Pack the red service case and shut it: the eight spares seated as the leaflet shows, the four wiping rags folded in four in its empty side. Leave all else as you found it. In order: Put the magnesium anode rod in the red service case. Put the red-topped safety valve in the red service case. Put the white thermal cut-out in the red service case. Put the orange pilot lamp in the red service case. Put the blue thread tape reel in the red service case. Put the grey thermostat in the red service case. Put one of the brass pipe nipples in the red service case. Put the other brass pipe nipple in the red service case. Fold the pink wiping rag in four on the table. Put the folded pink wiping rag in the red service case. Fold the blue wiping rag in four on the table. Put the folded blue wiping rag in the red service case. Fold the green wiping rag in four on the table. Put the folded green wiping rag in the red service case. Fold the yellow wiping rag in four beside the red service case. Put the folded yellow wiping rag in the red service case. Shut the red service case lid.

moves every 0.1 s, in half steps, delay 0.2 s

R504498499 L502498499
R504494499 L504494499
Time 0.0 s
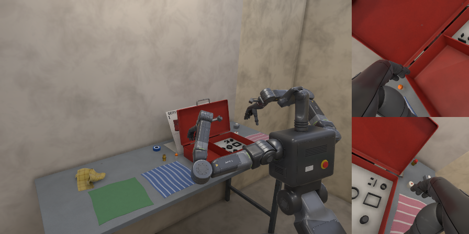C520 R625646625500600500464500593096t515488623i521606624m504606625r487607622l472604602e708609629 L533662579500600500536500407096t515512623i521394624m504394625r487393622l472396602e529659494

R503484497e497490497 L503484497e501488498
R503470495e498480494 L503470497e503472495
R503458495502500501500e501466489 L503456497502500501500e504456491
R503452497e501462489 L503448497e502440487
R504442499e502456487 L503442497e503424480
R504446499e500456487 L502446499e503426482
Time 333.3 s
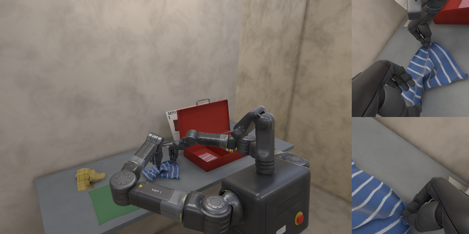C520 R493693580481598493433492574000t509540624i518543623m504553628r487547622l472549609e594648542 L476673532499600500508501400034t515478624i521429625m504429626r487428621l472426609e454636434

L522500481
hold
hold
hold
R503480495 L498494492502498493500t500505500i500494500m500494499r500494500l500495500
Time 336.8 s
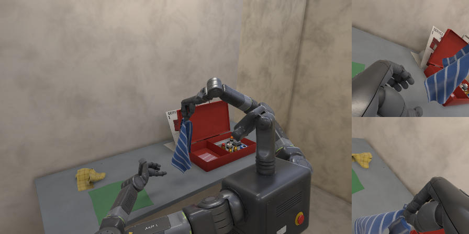C520 R512607537482598510419479554000t509540624i518543623m504553628r487547622l472549609e608604537 L481662504579533551554503416044t515483624i521423625m504423625r487423621l472421609e451650381

hold
L504496499500500500500
hold
hold
hold
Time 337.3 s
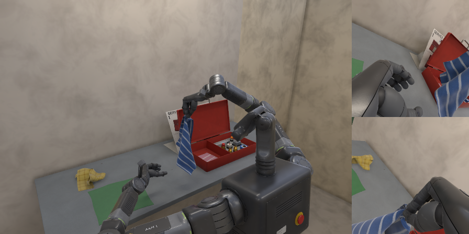C520 R514603534481598510418478553000t509540624i518543623m504553628r487547622l472549609e609602536 L482662504580526553555500417044t515483624i521423625m504423625r487423621l472421609e452651380

hold
hold
R504498499
hold
hold
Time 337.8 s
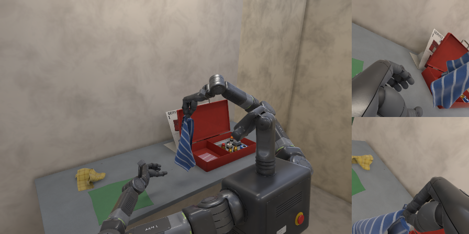C520 R514603534481598510418478553000t509540624i518543623m504553628r487547622l472549609e609602536 L482662504580526553555500417044t515483624i521423625m504423625r487423621l472421609e452651380

hold
hold
hold
hold
hold
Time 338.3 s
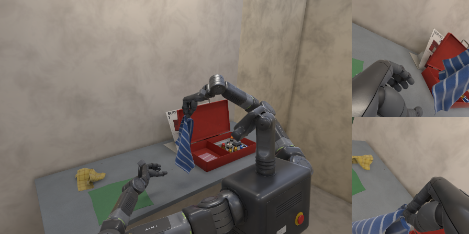C520 R514603534481598510418478553000t509540624i518543623m504553628r487547622l472549609e609602536 L482662504580526553555500417044t515483624i521423625m504423625r487423621l472421609e452651380

hold
hold
hold
hold
hold
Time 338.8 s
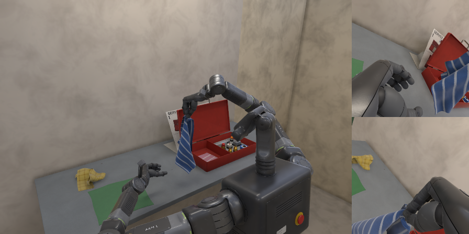C520 R514603534481598510418478553000t509540624i518543623m504553628r487547622l472549609e609602536 L482662504580526553555500417044t515483624i521423625m504423625r487423621l472421609e452651380

hold
hold
hold
hold
hold
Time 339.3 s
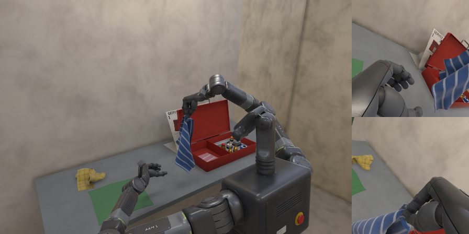C520 R514603534481598510418478553000t509540624i518543623m504553628r487547622l472549609e609602536 L482662504580526553555500417044t515483624i521423625m504423625r487423621l472421609e452651380

hold
hold
hold
hold
hold
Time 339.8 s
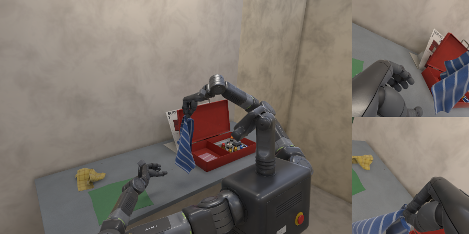C520 R514603534481598510418478553000t509540624i518543623m504553628r487547622l472549609e609602536 L482662504580526553555500417044t515483624i521423625m504423625r487423621l472421609e452651380

hold
hold
hold
hold
hold
